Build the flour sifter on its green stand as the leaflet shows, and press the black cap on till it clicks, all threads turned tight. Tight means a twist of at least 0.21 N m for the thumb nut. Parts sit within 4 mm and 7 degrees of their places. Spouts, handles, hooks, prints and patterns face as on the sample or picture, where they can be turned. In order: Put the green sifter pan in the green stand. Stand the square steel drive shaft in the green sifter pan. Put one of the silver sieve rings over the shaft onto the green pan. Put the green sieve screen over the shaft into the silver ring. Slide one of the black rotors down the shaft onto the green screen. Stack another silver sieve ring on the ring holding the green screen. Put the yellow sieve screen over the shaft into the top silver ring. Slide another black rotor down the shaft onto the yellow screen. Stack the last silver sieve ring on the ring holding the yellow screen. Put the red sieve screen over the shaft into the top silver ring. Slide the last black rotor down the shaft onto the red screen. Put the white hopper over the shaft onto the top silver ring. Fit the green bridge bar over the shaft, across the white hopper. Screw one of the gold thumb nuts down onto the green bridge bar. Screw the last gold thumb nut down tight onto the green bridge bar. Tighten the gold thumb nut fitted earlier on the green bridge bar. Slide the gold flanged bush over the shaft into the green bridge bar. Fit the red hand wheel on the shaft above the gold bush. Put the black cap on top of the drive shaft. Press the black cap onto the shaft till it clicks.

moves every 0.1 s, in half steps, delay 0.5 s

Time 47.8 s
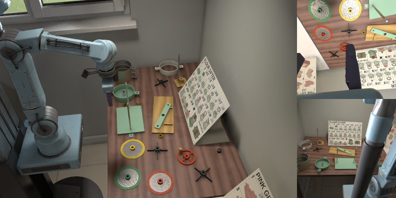C542 R454691472500600500490500600072e373631473

hold
R500492500
R499482503500500500460
R498476516500498500460
R496478534499496503460
R494488561501492504471
R493498585499488506500
R489506605499486506500
R488514613499486506500
R488526613500486507500
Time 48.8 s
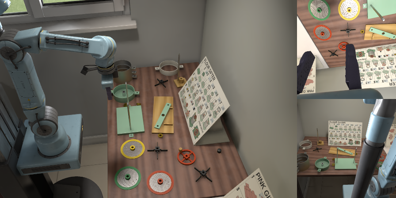C542 R453686475499600500489500599039e373631473

R489538612500486507500
R489552607499486506500
R489562600499488506500
R491570592499488506500
R491580589499488506500
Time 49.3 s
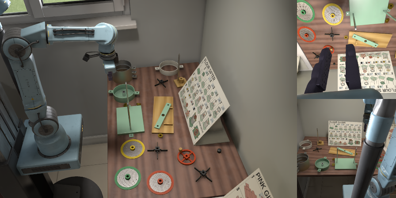C542 R451689503494600498476500597024e378631477

R492582586499490506500
R491582585499490506500
R492584584499490503500
R491582582499490503500
R491580582499490506500
